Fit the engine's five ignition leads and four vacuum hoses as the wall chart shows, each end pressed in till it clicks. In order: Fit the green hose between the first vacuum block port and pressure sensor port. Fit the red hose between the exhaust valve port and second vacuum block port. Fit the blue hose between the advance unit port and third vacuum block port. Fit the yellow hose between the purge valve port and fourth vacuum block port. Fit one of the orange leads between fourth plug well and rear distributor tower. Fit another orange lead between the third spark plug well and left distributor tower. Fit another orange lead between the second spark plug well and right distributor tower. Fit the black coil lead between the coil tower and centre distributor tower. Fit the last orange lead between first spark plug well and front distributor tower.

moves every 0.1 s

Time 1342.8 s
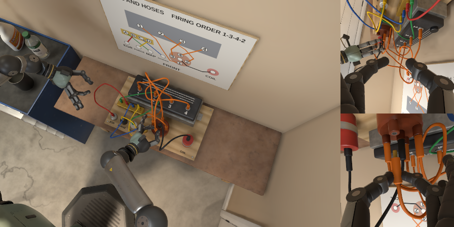C573 R482778313558551563428497569007t500487644i523577646m500512645r477578645e484701222 L408750356575564485517504598027t500523645i523398630m500479647r477398629e295714317

L502498499
hold
hold
hold
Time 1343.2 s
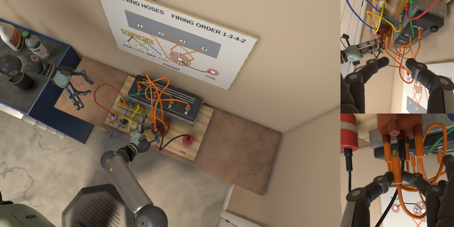C573 R482778313558551563428497569007t500487644i523577646m500512645r477578645e484701222 L409750356575564485517504598027t500523645i523398630m500479647r477398629e296713317

R500505500498500502500
R500511501496500504500
R501514501
R500513500499499501500
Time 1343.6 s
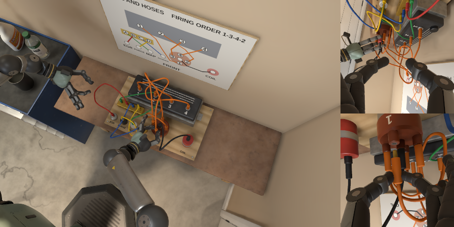C573 R482783314556556561428497569007t500487644i523577646m500512645r477578645e484703223 L409750356575564485517504598027t500523645i523398630m500479647r477398629e296714317

R500508499
hold
hold
L500499498
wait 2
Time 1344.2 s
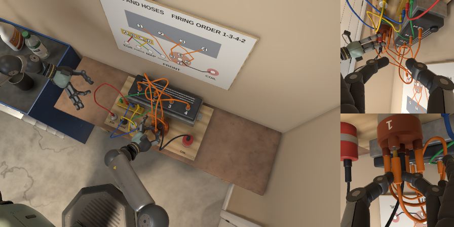C573 R482785314556556561427497569007t500487644i523577646m500512645r477578645e484705223 L408750356575564485517504598027t500523645i523398630m500479647r477398629e296714317

hold
R500499498 L500499498
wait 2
R501499499
R502500499
R501502499
R500503499
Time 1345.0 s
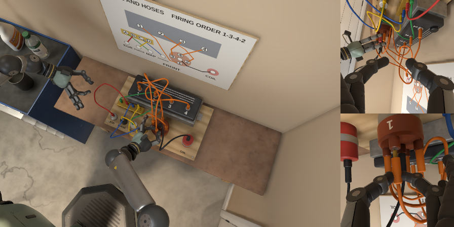C573 R483785314556556561427497569007t500487644i523577646m500512645r477578645e485705223 L408750356575564485517504598027t500523645i523398630m500479647r477398629e296714317

R500503499
R500503498
R500503498
hold
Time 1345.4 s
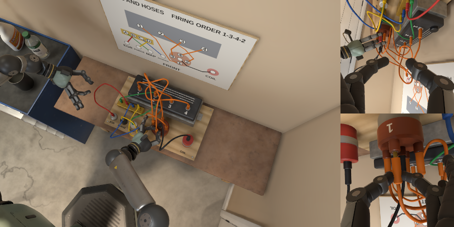C573 R483786314556556561427497569007t500487644i523577646m500512645r477578645e485706223 L408750356575564485517503598027t500523645i523398630m500479647r477398629e296714317

hold
hold
R500503498
R500505498
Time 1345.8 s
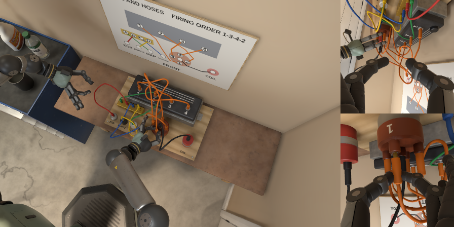C573 R483787314556556561427497569007t500487644i523577646m500512645r477578645e485706223 L408750356575564485517504598027t500523645i523398630m500479647r477398629e296714317

R500508498
R500512498e497505505
R500513497
R499514497
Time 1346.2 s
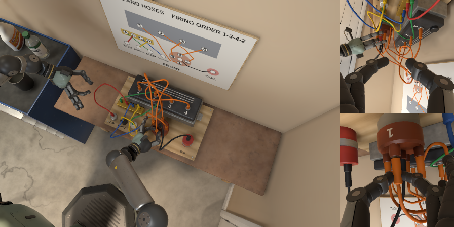C573 R482789314556555562427497569007t500487644i523577646m500512645r477578645e484707224 L408750356575564485517503598027t500523645i523398630m500479647r477398629e296714317

R500514497t500538472m500449453
hold
R500510498
hold
R500506498
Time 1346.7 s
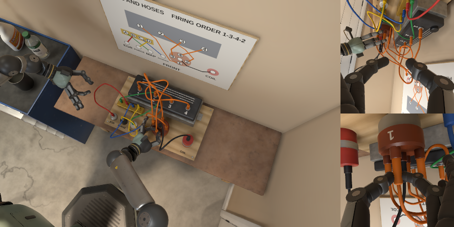C573 R483789314556555562427497569007t500488643i523577646m500512645r477578645e484708224 L408750356575564485517503598027t500523645i523398630m500479647r477398629e296714317

R500503499
R500503499
hold
hold
hold
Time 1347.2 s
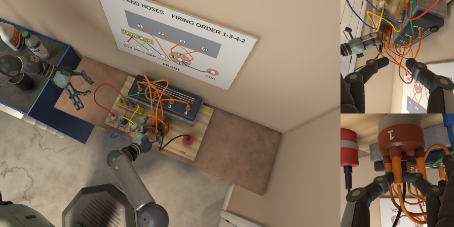C573 R483789314556555562427497569007t500488643i523577646m500512645r477578645e484707224 L408750356575564485517503598027t500523645i523398630m500479647r477398629e296714317

Rt500530482m500456468
Rt500511495m500482492
Rt500499500m500499500
Rm500499500
Rm500500499
Rt500500499m500500499
Rt500498500m500502500
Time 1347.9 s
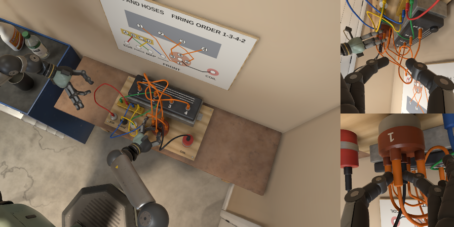C573 R483790314556556561427497569012t500485643i523577646m500515645r477578645e484708224 L409750356575564485517504598027t500523645i523398630m500479647r477398629e296714317

Rt500492500i500508496m500507500r500508496
Rt500489501i500514492m500509501r500516491
Rt500491501i500519488m500507501r500517490
Rt500495501i500515490m500503501r500515490
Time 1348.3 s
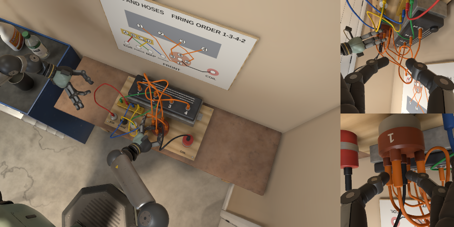C573 R483790314556556561427497569028t500477644i523589639m500522646r477590638e484708224 L408750356575564485517504598027t500523645i523398630m500479647r477398629e296714317

Ri500513491r500511492
R499498497
R496495493i500505496r500504496
R492491487r500502498
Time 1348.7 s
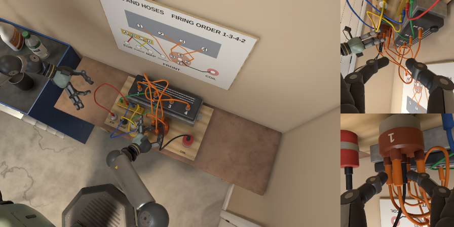C573 R482789313556556561427497569030t500475644i523602630m500523647r477601631e484707224 L409750356575564485517504598027t500523645i523398630m500479647r477398629e296714317

R489486482
R486481479e495485499
R485476477e488473500
R486471476e482460497
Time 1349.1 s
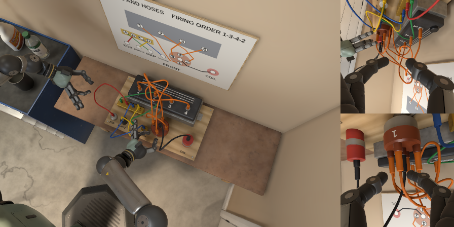C573 R476782305556556562427497569030t500475644i523602629m500523647r477603629e482700223 L409750356575564485517504598027t500523645i523398630m500479647r477398629e296714317

R486470475e478454494
R487471473e475454491
R488473470e474456487
R489474468499501500500e472456483
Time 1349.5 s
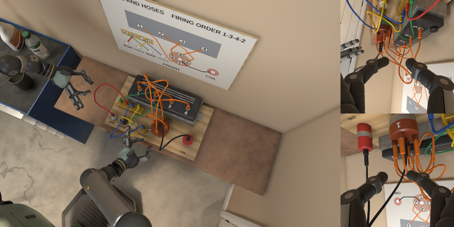C573 R470769294556555562427497568030t500475644i523602629m500523647r477603629e472679218 L408750356575564485517504598027t500523645i523398630m500479647r477398629e296714317

R490475468e475461480
R491476469e484470478
R493479473e486475478
R496484479e485479481
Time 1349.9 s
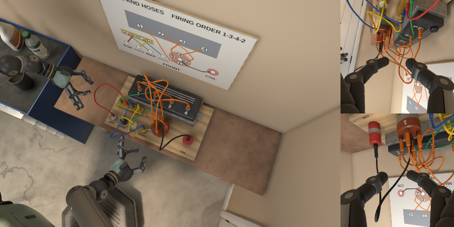C573 R466759282556556561427497569030t500475644i523602629m500523647r477603629e463664208 L408750356575564485517504598027t500523645i523398630m500479647r477398629e296714317

R498492488e490488490
R499497495
hold
hold
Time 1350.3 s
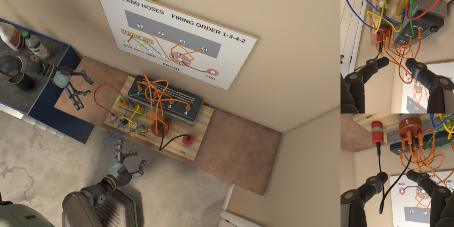C573 R465757279556556561428497569030t500475644i523602629m500523647r477603629e461661205 L408750356575564485517504598027t500523645i523398630m500479647r477398629e296713317

hold
hold
hold
hold
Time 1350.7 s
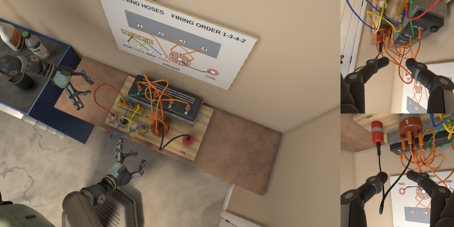C573 R465757279556556561428497569030t500475644i523602629m500523647r477603629e461661205 L408750356575564485517504598027t500523645i523398630m500479647r477398629e296714317

hold
hold
hold
hold
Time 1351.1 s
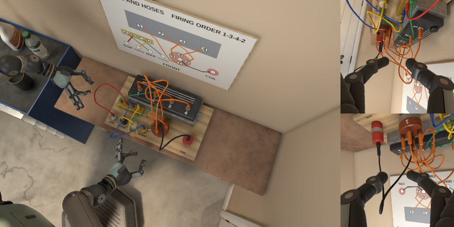C573 R465757279556556561428497569030t500475644i523602629m500523647r477603629e461661205 L408750356575564485517504598027t500523645i523398630m500479647r477398629e296713317

hold
hold
hold
hold
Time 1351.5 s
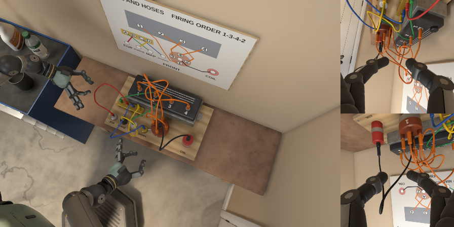C573 R465757279556556561428497569030t500475644i523602629m500523647r477603629e461661205 L408750356575564485517504598027t500523645i523398630m500479647r477398629e296713317

done
